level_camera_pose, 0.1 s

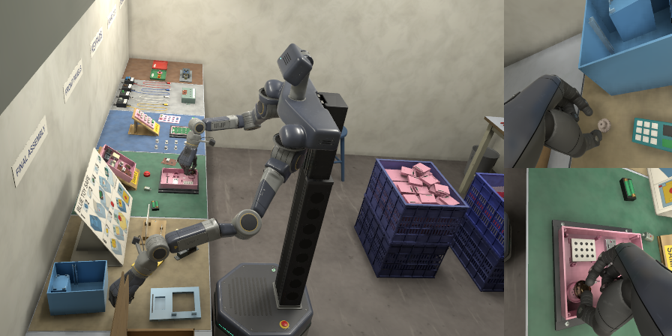R -146 1210 1822, 15 95 26, -46 30 -83, 1, tips 17 34 106, 19 57 108, 6 45 63, -10 43 56, -22 42 51. L -276 1202 993, 0 100 0, 81 0 59, 12, tips 15 -28 124, 16 -67 125, 6 -44 74, -10 -41 66, -21 -39 59. Base. Camera 1255, 7 53 84, 99 -13 0
R464803705515595526454530417001t500500500i500500500m500500500r500500500l500500500 L431800498500600500581500559012t500500500i500500500m500500500r500500500l500500500 B500500500

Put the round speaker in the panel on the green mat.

R463806707515595527451531418000t501504498i501496498r500499500l501499501 L431800498500600501581500559013
